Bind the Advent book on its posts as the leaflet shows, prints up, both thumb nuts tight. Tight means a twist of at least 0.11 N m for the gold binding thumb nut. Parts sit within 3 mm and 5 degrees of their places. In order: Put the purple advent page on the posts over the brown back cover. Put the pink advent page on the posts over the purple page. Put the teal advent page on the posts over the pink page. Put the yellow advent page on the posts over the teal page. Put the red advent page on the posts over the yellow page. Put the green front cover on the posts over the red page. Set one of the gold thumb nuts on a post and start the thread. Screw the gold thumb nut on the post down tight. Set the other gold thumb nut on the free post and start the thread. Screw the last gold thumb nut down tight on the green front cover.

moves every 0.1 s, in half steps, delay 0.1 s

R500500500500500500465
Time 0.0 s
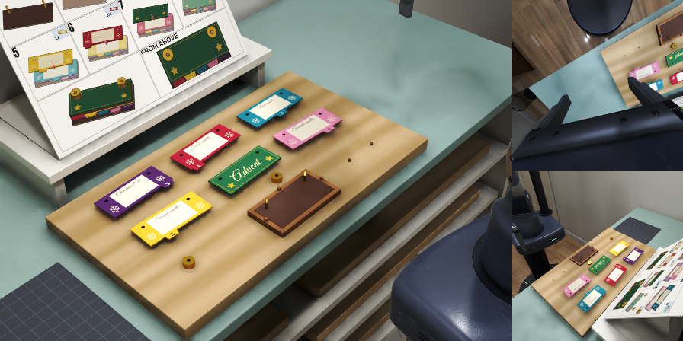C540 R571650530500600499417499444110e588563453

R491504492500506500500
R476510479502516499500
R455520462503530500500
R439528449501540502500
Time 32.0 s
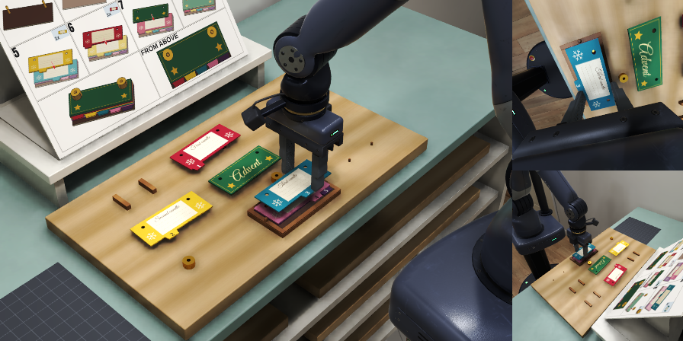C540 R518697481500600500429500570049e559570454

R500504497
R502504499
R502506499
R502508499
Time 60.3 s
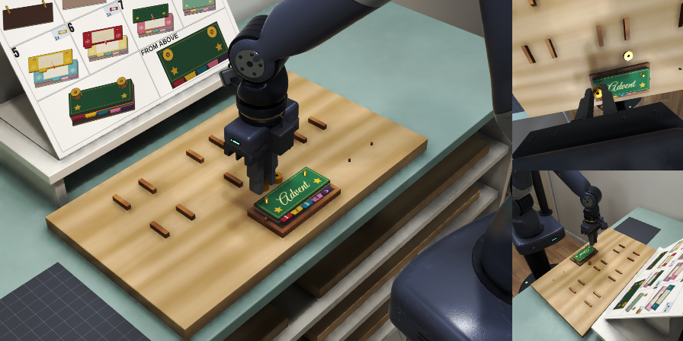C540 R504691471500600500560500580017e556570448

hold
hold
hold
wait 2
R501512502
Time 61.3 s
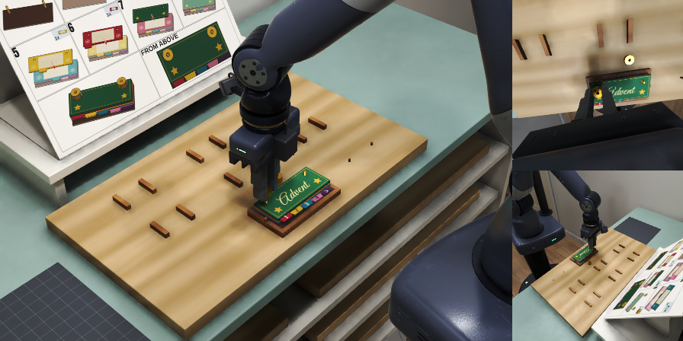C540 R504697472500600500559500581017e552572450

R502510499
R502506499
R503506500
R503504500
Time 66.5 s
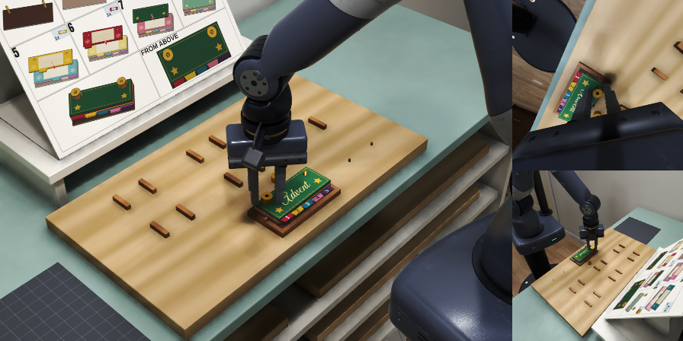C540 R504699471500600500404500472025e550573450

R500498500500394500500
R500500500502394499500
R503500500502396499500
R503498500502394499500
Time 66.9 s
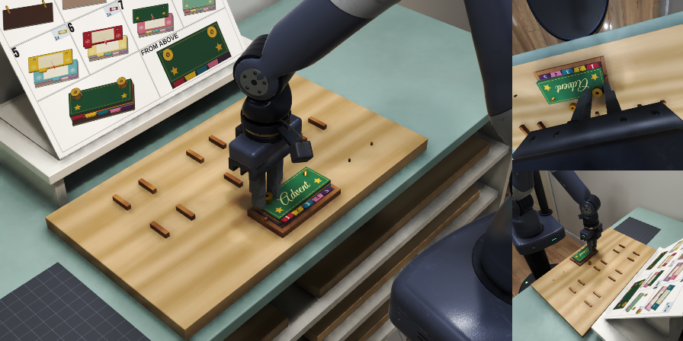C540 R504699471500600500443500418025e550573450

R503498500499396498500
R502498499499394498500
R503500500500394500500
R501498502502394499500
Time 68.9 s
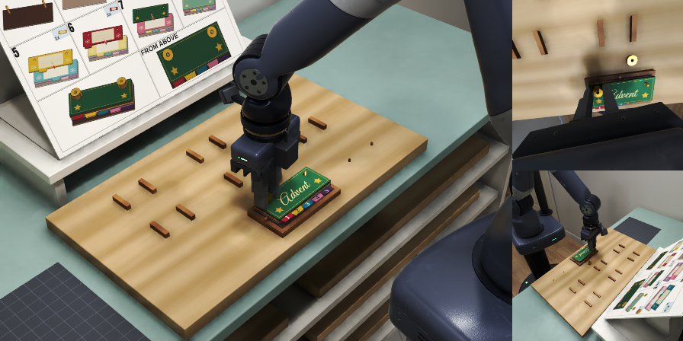C540 R504699471500600500558500582018e550573450

hold
hold
R503500500500500500495
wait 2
R502500499501544502500
R502500499500588503500
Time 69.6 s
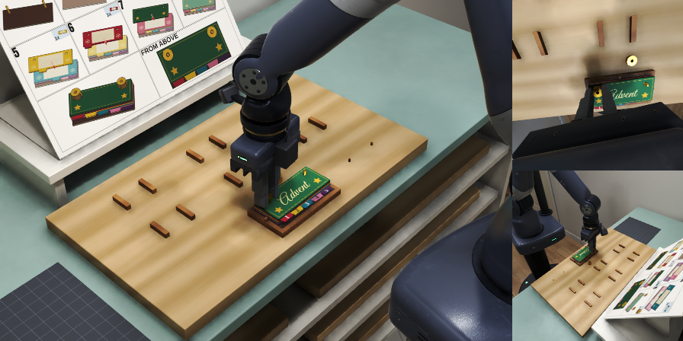C540 R504699471500600500561500580017e550573450

R503500500498606501500
R503500500498606501500
R503500500500606500500
R503500500500606500500
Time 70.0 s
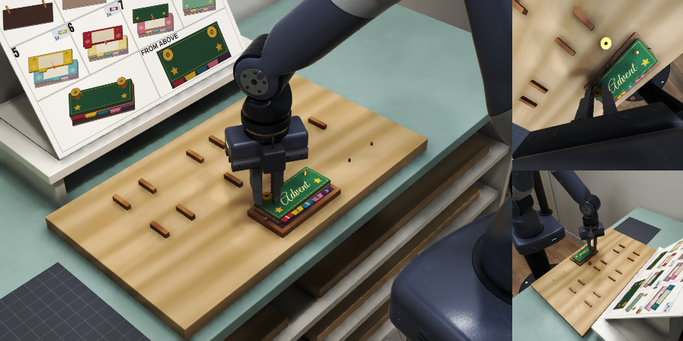C540 R504699471500600500599500514017e550573450

R503500500498604501500
R503500500498606501500
R503500500500606500500
R503500500500606500500
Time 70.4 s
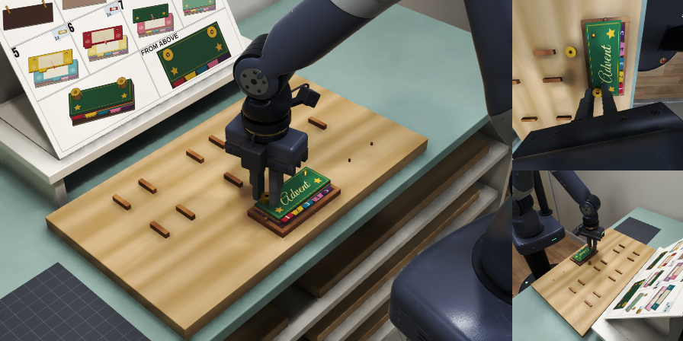C540 R504699471500600500580500440017e550573450

R503500500498606501500
R503500500500606503500
R503500500500606500500
R503500500500606500500
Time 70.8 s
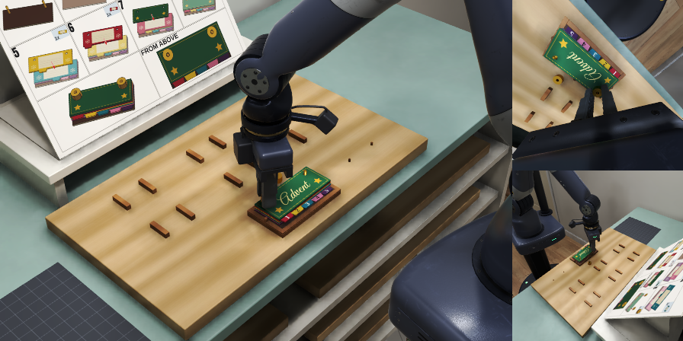C540 R504699471500600500504500400017e550573450

R503500500500604500500
R503500500498606501500
R503500500498606501500
R503500500501606502500
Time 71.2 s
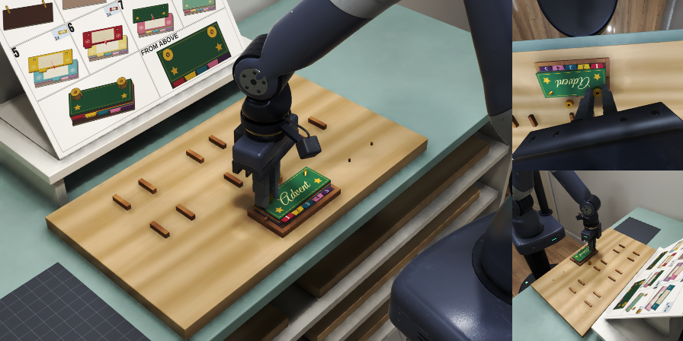C540 R504699471500600500432500426017e550573450

R503500500501606502500
R502500499498606501500
R502500499498606501500
R502500499498606501500
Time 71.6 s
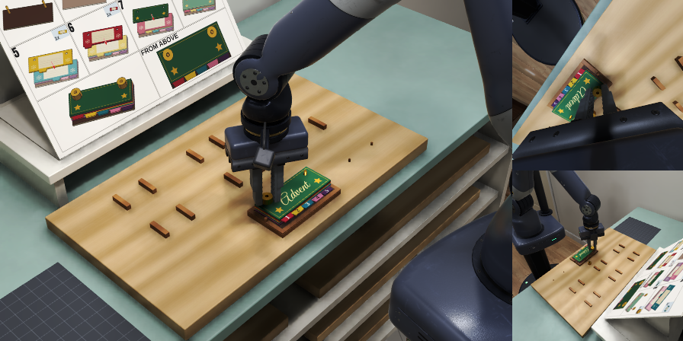C540 R504699472500600500400500496017e550573450

R502500499500606503500
R503500500500606503500
R503500500498606501500
R503500500498608501500
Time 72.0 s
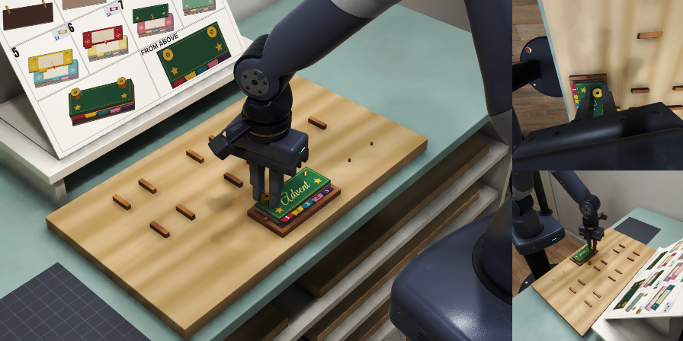C540 R504699471500600500420500560017e550573450

R502498499500606500500
R502498499500606500500
R503500500500604500500
R501500502500596500510
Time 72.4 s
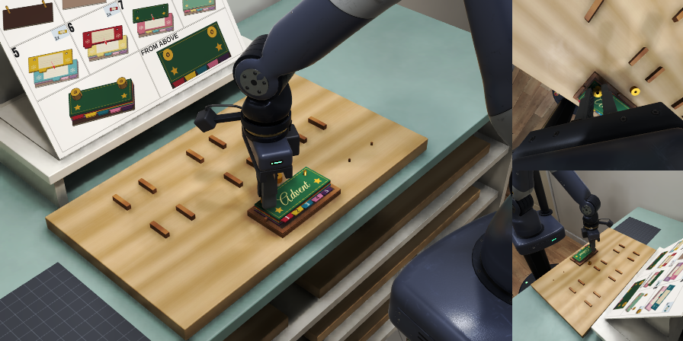C540 R504699471500600500486500599017e550573450

R501500502500564500508
hold
R503498500
R502498499501492502500
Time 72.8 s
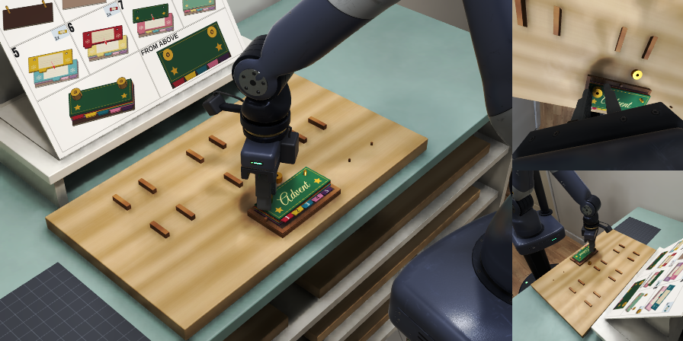C540 R504699472501600500524500597025e550573450

R502498499501456502500
R503498500500416500500
R503498500499398498500
R501500502500396500500
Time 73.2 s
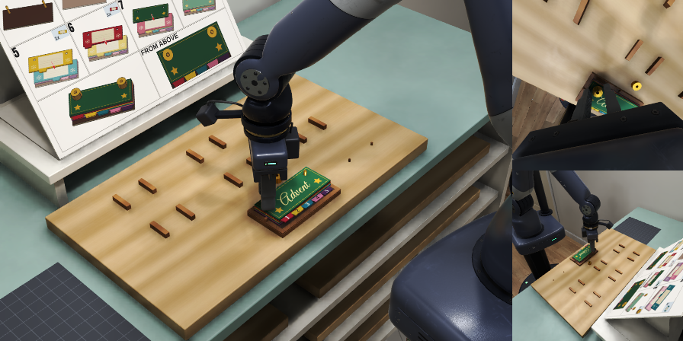C540 R504699471500600500483500598025e550573450

R501500502500394500500
R503500500502394499500
R502498499502394499500
R502498499500394500500
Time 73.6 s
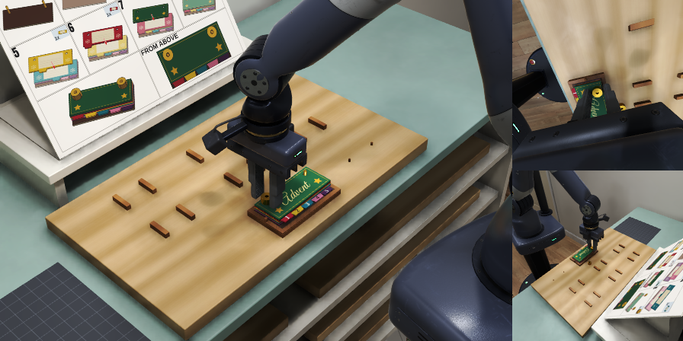C540 R504699472500600500418500558025e550573450

R503498500500394500500
R503500500500394500500
R503500500500394497500
R503498500502396499500
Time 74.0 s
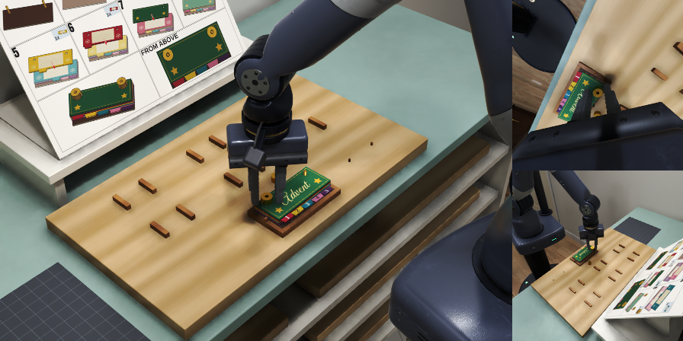C540 R504699471500600500404500473025e550573450

R500498500500396500500
R502498499500396500500
R503500500502394499500
R503500500502394499500
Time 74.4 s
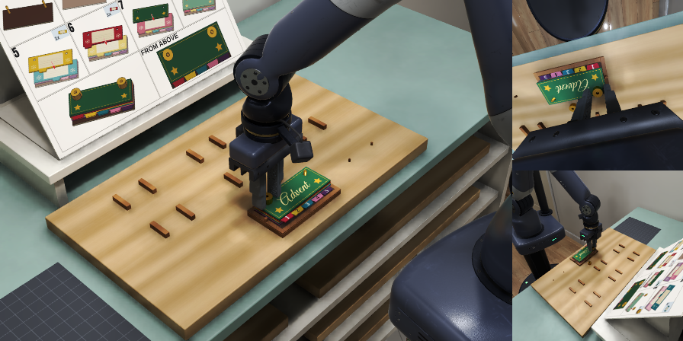C540 R504699471500600500442500418025e550573450

R503500500499394498500
R501498502499394498500
R501498502502396499500
R502498499503394500500
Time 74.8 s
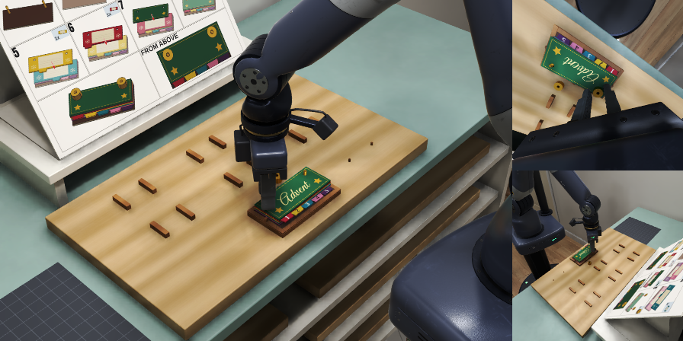C540 R504699472500600500518500402025e550573451

R502500499500394500500
R503500500500392500500
R503498500500396500500
R503498500502394499500
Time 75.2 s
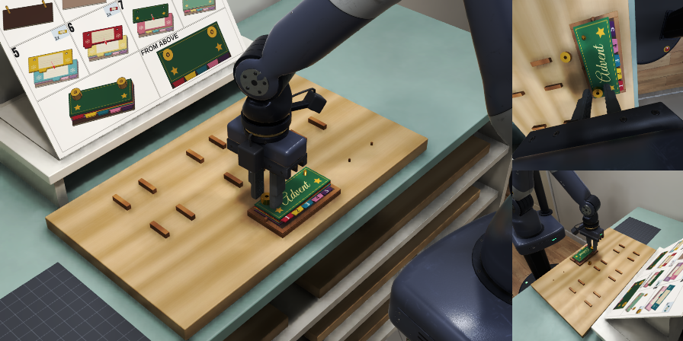C540 R504699471500600500582500443025e550573450

R501500502502396499500
R500500500500396500500
R502498499500394500500
R503498500502394499500
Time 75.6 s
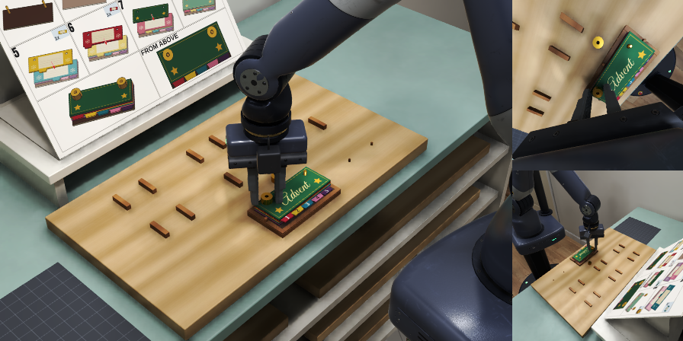C540 R504699471500600500598500518025e550573450

R503498500502394499500
R503500500500402500500
R503500500500438500500
R503498500500476500500
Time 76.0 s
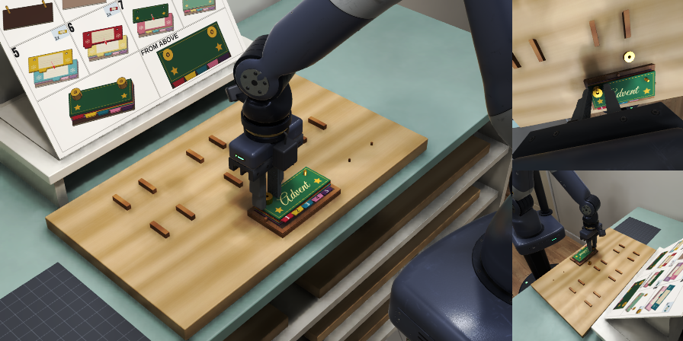C540 R504699471500600500562500579025e550573450

hold
R500498500500500500489
hold
hold
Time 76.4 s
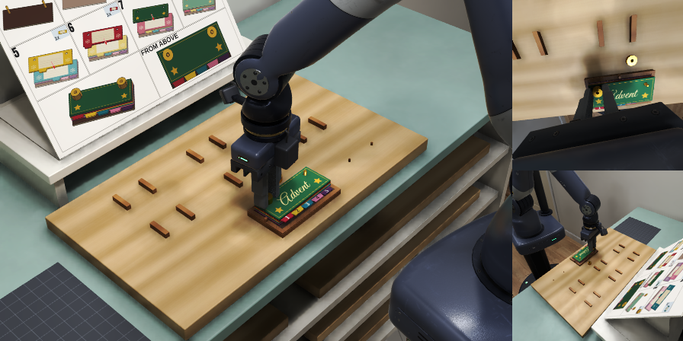C540 R504699471500600500558500581017e550573450

R503500500
hold
R503500500500500500495
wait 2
R503500500500544500500
R503500500498588501500
R503500500498604501500
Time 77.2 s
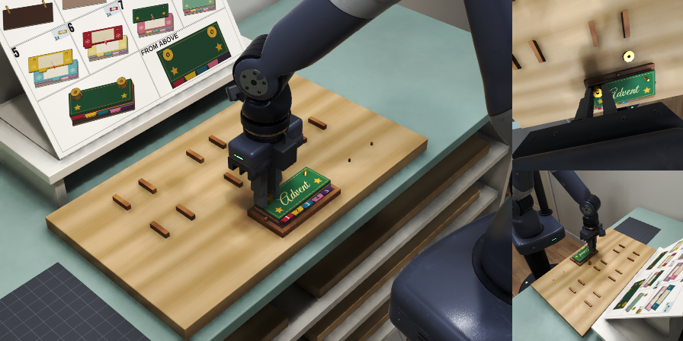C540 R504699471500600500575500567017e550573450

R503500500500604500500
R503500500500604500500
R503500500498606501500
R503500500500606503500
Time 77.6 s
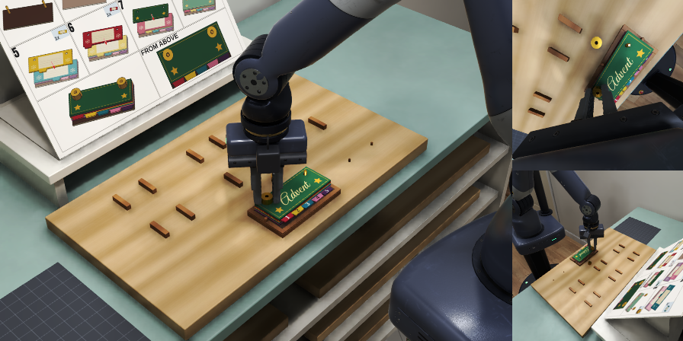C540 R504699471500600500599500486017e550573450

R503500500501606502500
R502500499500606500500
R502500499498606501500
R503500500498606501500
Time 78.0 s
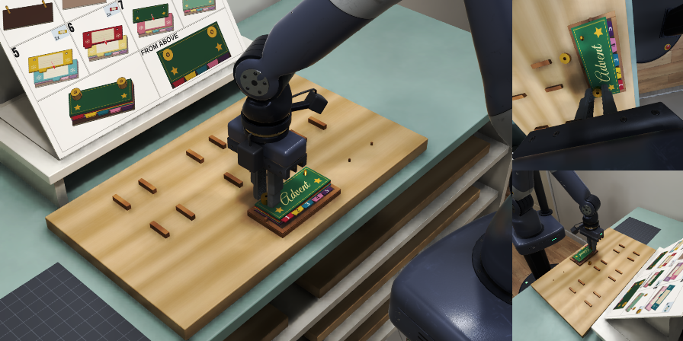C540 R504699471500600500559500420017e550573450

R503500500498606501500
R503500500498606501500
R503500500500606500500
R503500500500606500500
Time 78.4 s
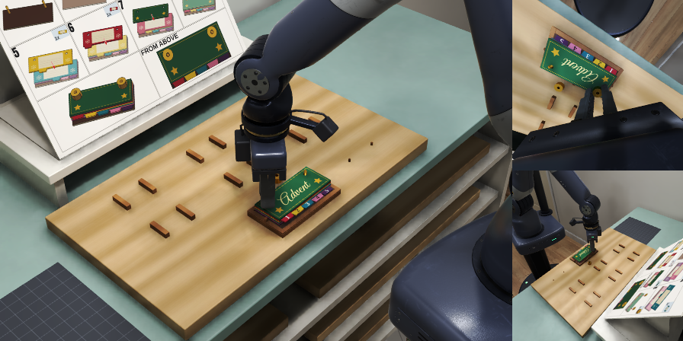C540 R504699471500600500494500400017e550573450

R503500500498606501500
R503500500498606501500
R503500500498606501500
R503500500500604500500
